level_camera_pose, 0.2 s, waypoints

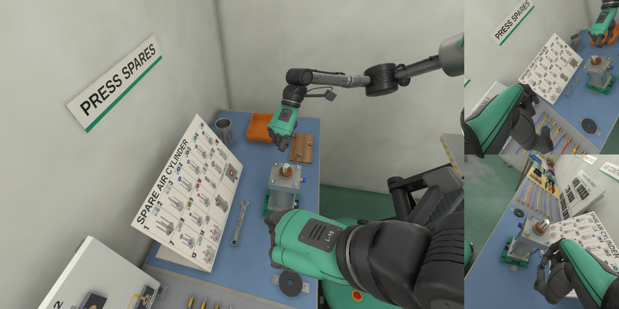R 122 544 509, 1 100 -1, -54 0 -84, 2, tips 17 35 106, 18 58 108, 7 45 63, -10 42 56, -22 41 51. L 69 367 116, -1 100 0, 77 1 -64, 32, tips 16 -15 108, 16 -79 108, 6 -43 74, -10 -40 66, -21 -39 59. Base. Camera 729, -7 74 67, 100 10 0
R531636377501600499446500416002t500500500i500500500m500500500r500500500l500500500 L517592279499600500577501436032t500500500i500500500m500500500r500500500l500500500 B500500500

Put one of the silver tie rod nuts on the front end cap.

R525631367501600499450500414000t501505497i501495497l500500501
